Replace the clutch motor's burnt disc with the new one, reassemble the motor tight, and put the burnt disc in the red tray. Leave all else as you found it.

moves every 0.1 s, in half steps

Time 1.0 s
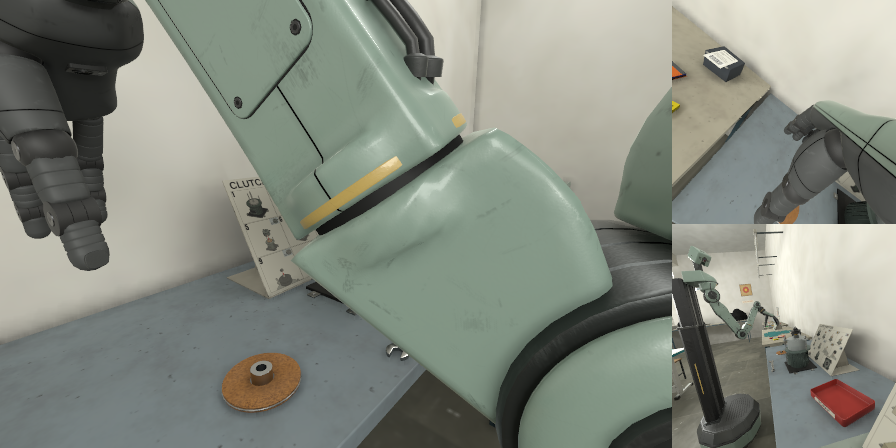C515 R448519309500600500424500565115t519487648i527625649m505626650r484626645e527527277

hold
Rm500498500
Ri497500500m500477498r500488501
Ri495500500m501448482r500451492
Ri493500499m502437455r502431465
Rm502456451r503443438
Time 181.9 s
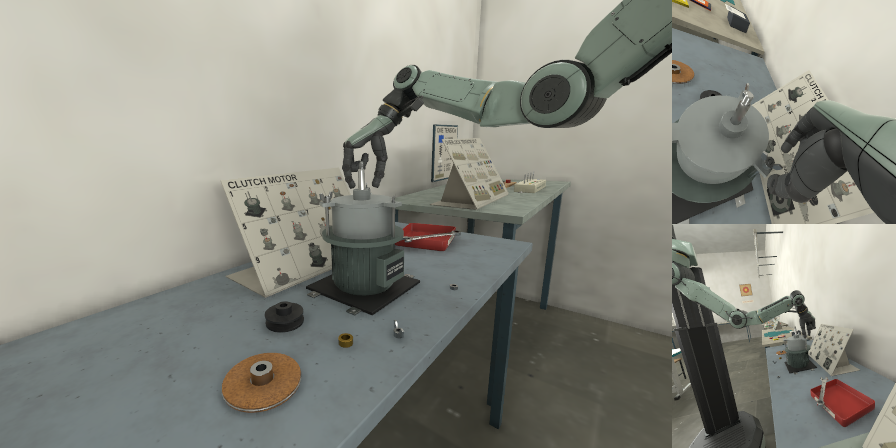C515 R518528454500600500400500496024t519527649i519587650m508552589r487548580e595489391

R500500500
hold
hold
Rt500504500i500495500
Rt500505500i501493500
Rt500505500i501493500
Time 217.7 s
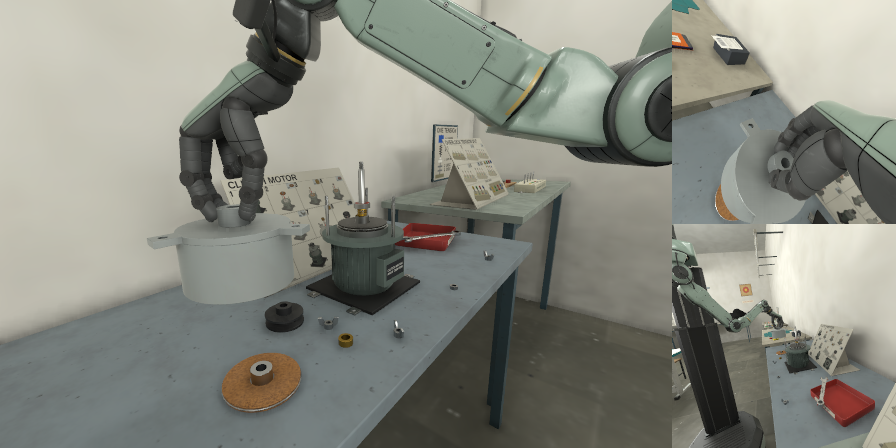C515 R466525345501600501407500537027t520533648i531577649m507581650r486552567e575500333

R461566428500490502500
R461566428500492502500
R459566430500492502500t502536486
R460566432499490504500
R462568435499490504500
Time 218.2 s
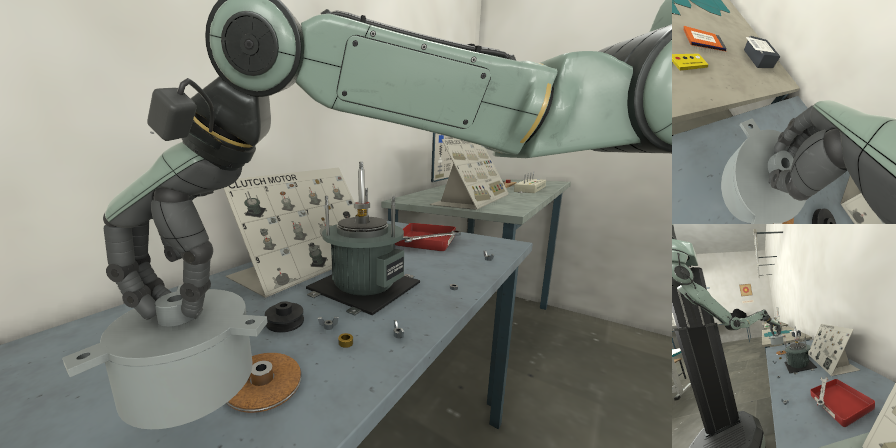C515 R455543327501600501404501530027t520533648i531577649m507581650r486552567e570497325

R467564441500492502500
R472554452500492502500
R480540469
R488528482499498504500
R495518493
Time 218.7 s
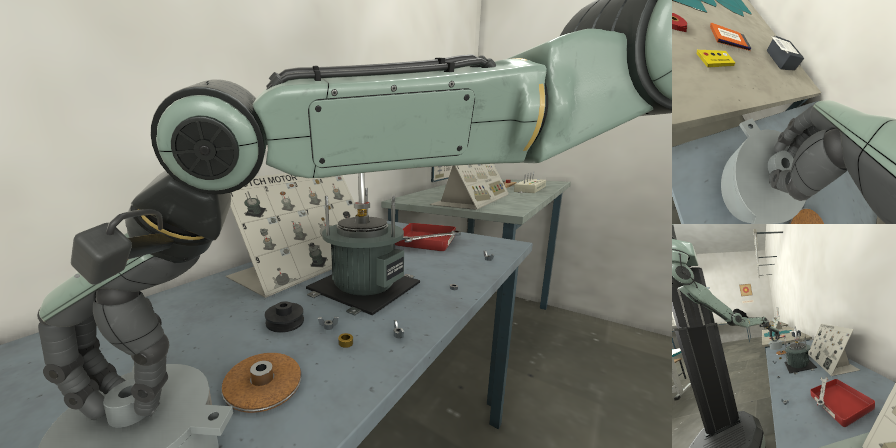C515 R448561314501600501403500523027t519533648i531577649m507581650r486552567e563489320

R498510500
R498506502
R500506502
hold
hold
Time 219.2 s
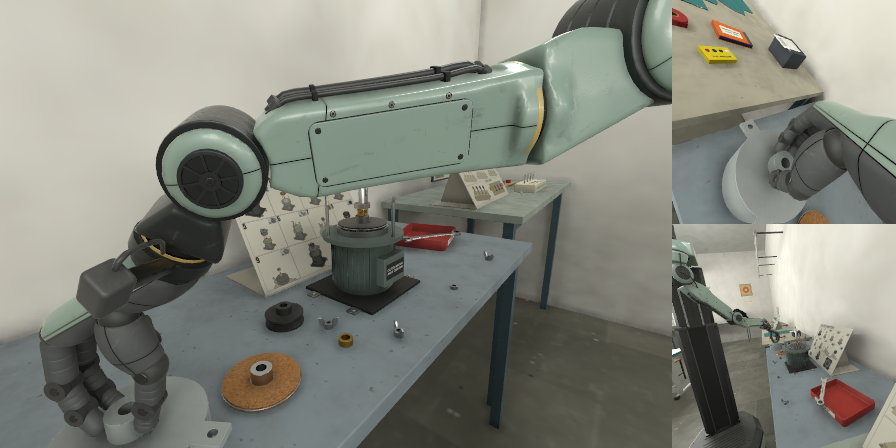C515 R447565313500600501403499523027t519533648i531577649m507581650r486552567e562488320

R502500500t502531489i498487496m500482492
R502502500t500513496i499495498m501492497
Rt500499500i500501500m500500501
Rm500501500
R502502500i500501500
Rt500501500m500501499
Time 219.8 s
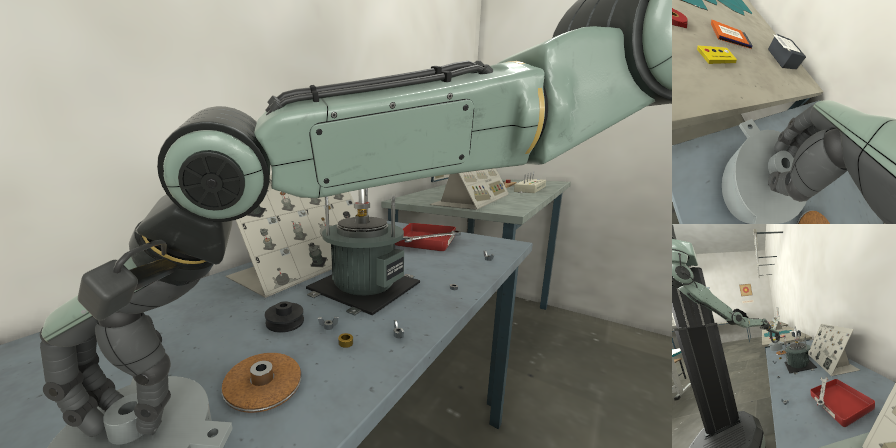C515 R447565313499600501403499523032t519530649i531579649m507583650r486552567e561488320

Rt500499500i500502500m500502500
Rt500494500i500506500m500506500r500499502
Rt500490500i499512501m501509500r500497507
Rt500490500i499512501m501510500r500497508
R500500500500498500500t500493500m501506500r500498508
Rt500497500m501502500
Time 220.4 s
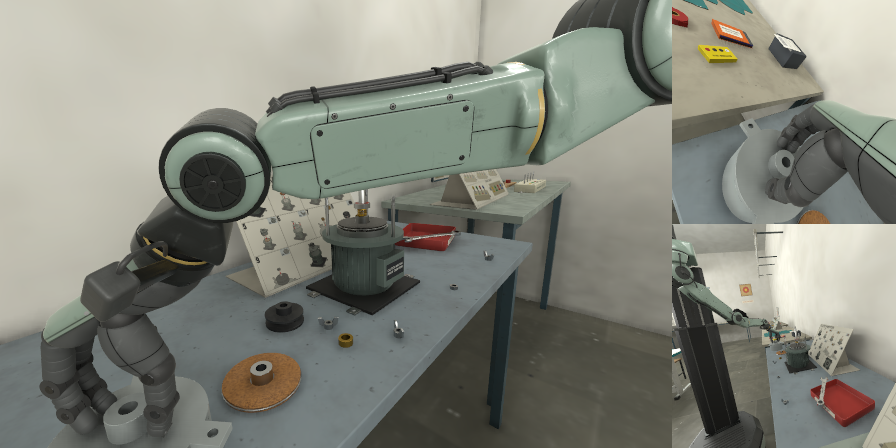C515 R448565313500600501402499522055t519520649i530592650m508595650r486549576e561488320

R500498500m500499500r500500503
Rm500499500r500500502
hold
R500500500
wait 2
R500498500
R500492500
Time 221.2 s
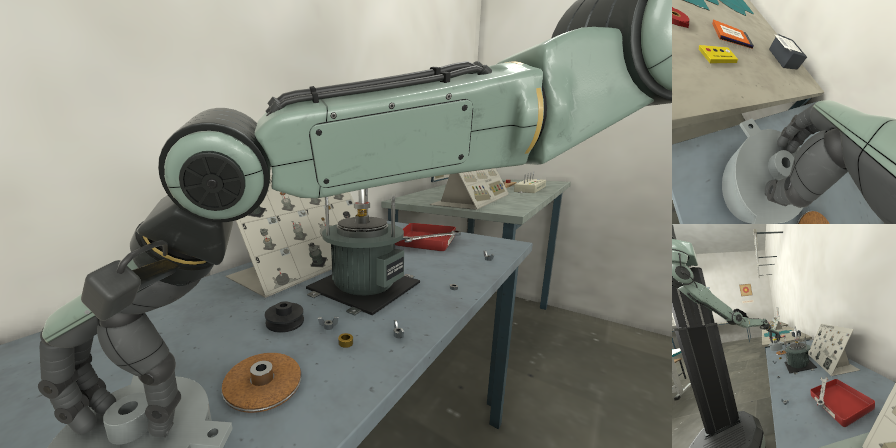C515 R447565313500600501402499522056t519518649i530593650m508594650r486548580e561488320

R502486500
R502484500
R500484500
R500478500
R500472500
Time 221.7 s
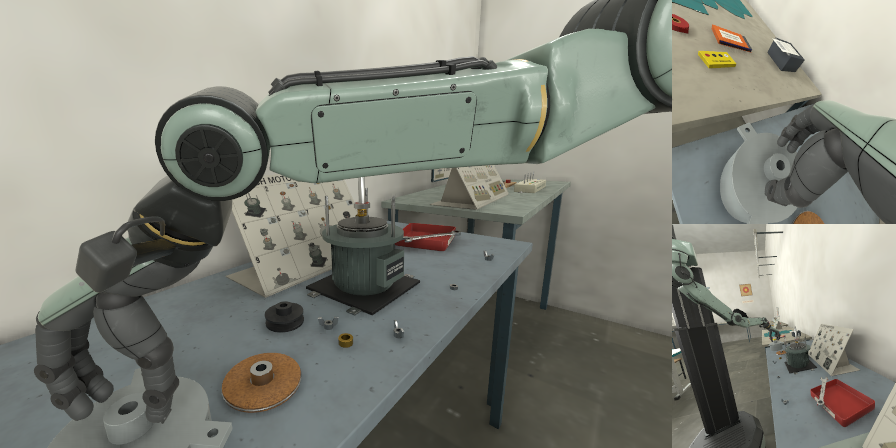C515 R447560314499600501402499522056t519518649i530593650m508594650r486548580e563489320

R500480500
hold
hold
hold
hold
Rt500498500i499504500m500497498
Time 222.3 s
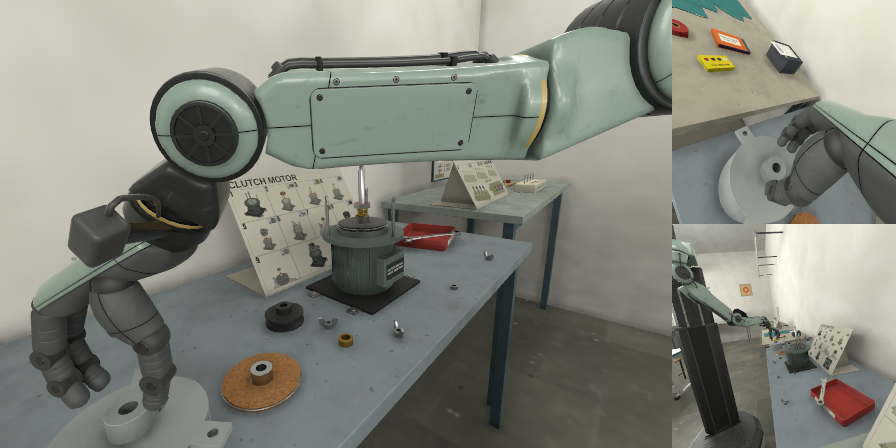C515 R447558314500600501402499522056t519518649i530593650m508594650r486548580e563490320

Rt500489502i497513502m499480489
Rt500478501i494523501m499466470
Rt500475499i491525498m500466450
Rt500481497i495517496m498481460
Rm501493477
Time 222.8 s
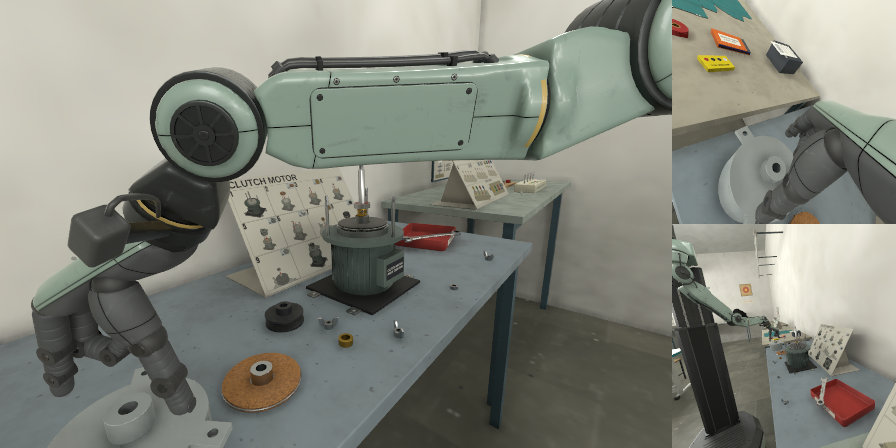C515 R447558314500600501402499522079t519490648i522623650m507553597r486548580e563490320

Ri497504499m502497492
Rm501500494
R500498502t500505501i498499500
R501466524496500499500t500509501i499496501
R501424553494500501500t500511501i499493502
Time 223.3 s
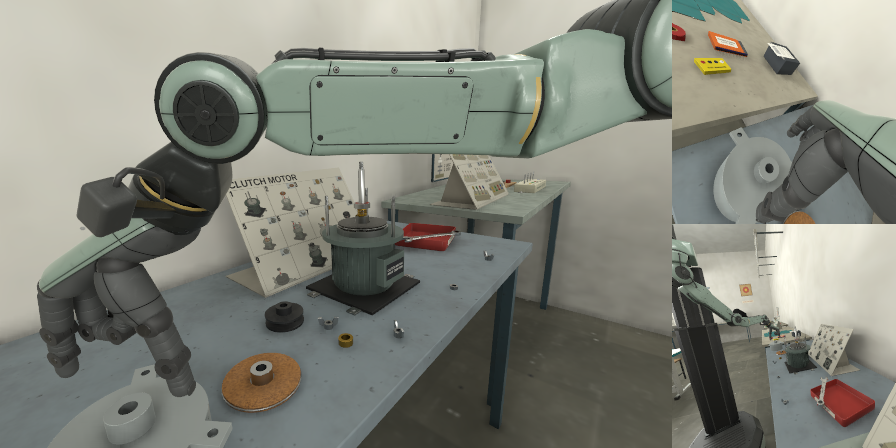C515 R447553317499600499402500522074t519495649i519622649m508553590r486548580e564490322

R502410579494500501500t500510500i500491501
R502416593494500501500t500510500i500490500
R505426600492500501500t500510500i500490500
R507430602492500499500t500511500i500490500
R511432602494500499500t500511500i500490500
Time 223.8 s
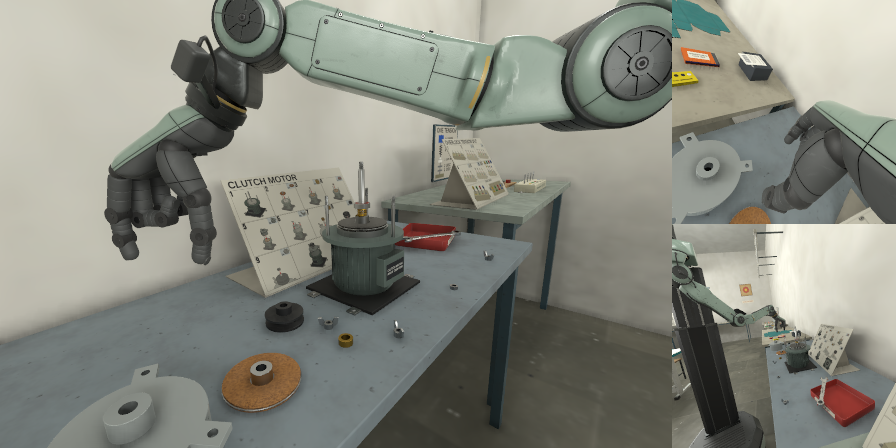C515 R449531343498600492402499522048t519511649i519605650m508553590r486548580e565492335

R517434603494500501500t500510500i500490500
R523436606494500501500t500502500i500490500
R525438606494500499500t500502500i500495500
R531442603494500499500t500498500i500499500
R539446602494500501500t501507499i501493499m500500499r500500499
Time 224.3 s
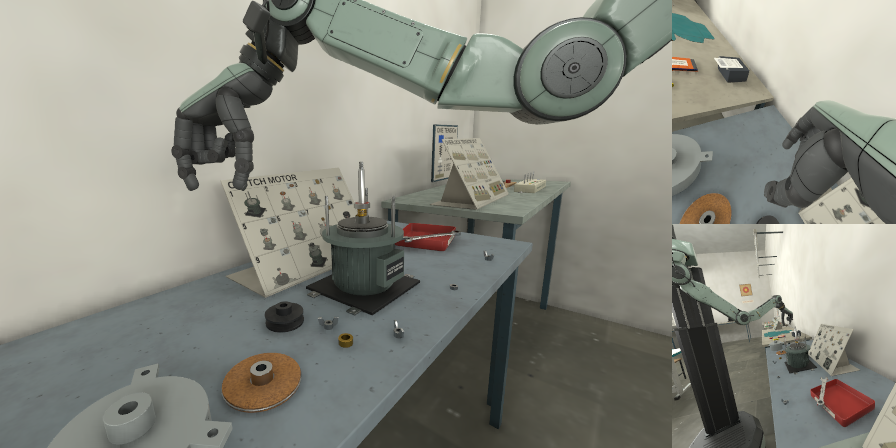C515 R456514371496599487402499522038t519517649i519595650m508553590r486548580e565489351

R545450603492500501500t500499500i500499500r500500501
R551452601492500501500t500501500i500499500r500500501
R560458597494500499500
R568464596494500499500t500501500m500500501
R575472590494500501500r500500499
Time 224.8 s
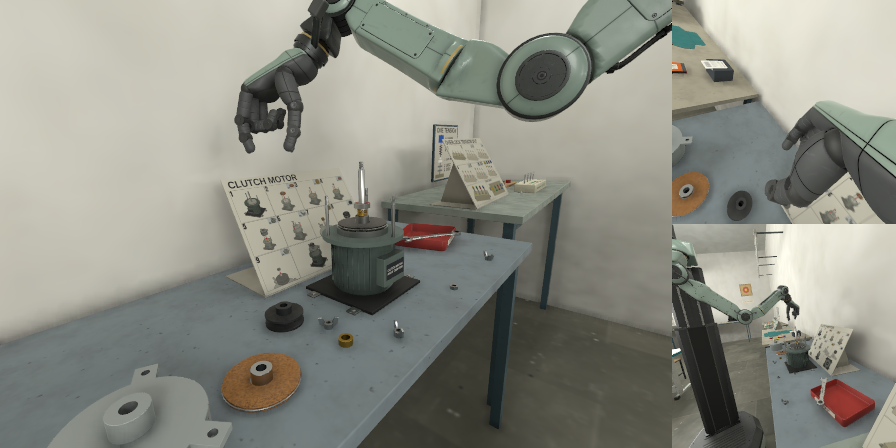C515 R473502399495598480402499522035t519519649i520592650m508553590r486548580e571487367

R583478587494500501500
R588490584492500499500
R592500581492500499500
R593518573492500499500
R594534567494500501500
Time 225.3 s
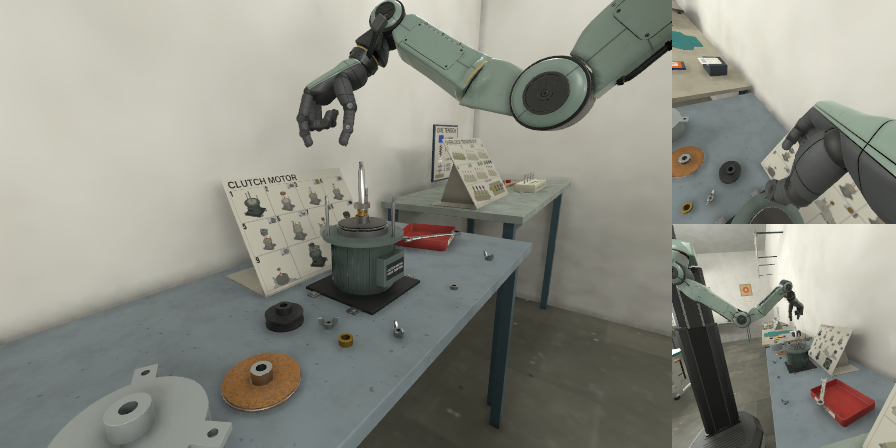C515 R498503420493596474402499522034t519519649i520592650m508553590r486548579e584490380

R585558557494500501500
R574578548492500499500
R556594535492500499500
R535598523494500501500
R521586513
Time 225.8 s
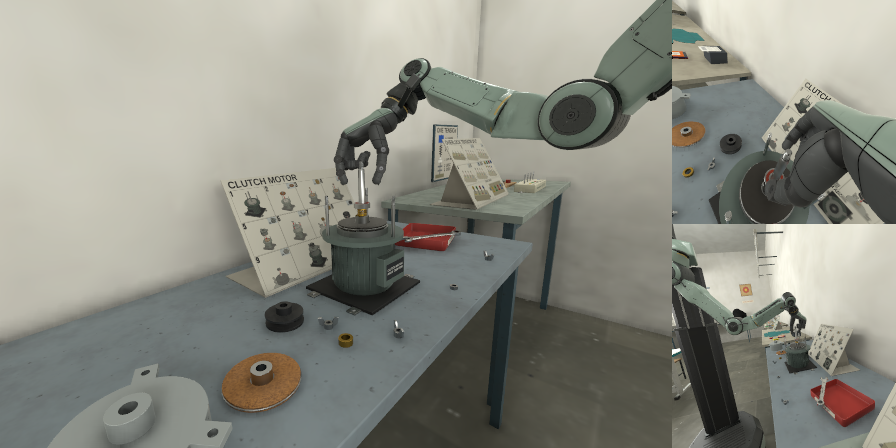C515 R514526430492594468402500522034t519519649i520592650m508553590r486548579e598498381

R509564505498500500500
R504544501
R502530500
R500522500
R500518500
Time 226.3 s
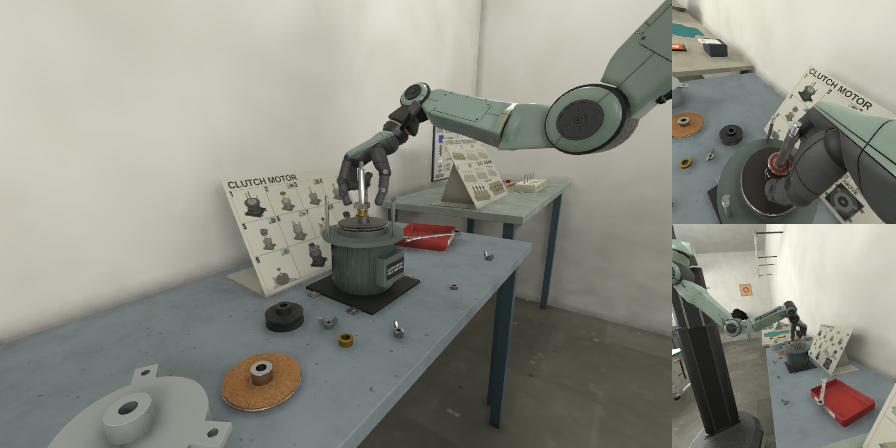C515 R515536431492594467402500522034t519519649i520592650m508553590r486548579e600500380

R500512500
hold
R500500500
hold
Rt500501500i500499500
Rt500504500i500496500
Rt500505500i500495500
Ri500495500
